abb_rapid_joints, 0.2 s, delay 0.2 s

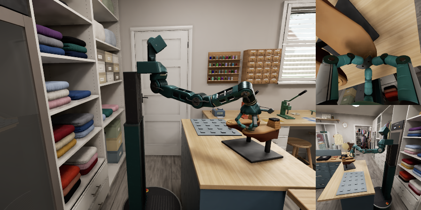R joints 38 72 45 40 -100 124, 598 -313 1101, -1 5 -100, -85 -53 -2, 24, tips 0 -22 136, 16 9 136, -18 10 136. Torso joints 685. Base. Camera 161 -1211 1433, -7 98 -21, 100 7 -2
MoveAbsJ [38.3,71.6,44.8,39.9,-99.6,123.6], vmax, fine, tool0;
g_MoveTo 23.9;
Set_thumb [0.0,-21.9,136.0];
Set_index [16.0,9.2,136.0];
Set_middle [-17.7,10.2,136.4];
Set_torso [684.7];
Set_base [0.0,0.0,0.0];

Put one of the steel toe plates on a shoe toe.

MoveAbsJ [38.3,70.7,45.0,39.8,-98.8,123.0], vmax, fine, tool0;
g_MoveTo 9.2;
Set_thumb [0.0,-13.0,130.0];
Set_index [11.0,3.2,133.0];
Set_middle [-7.6,-0.8,127.5];
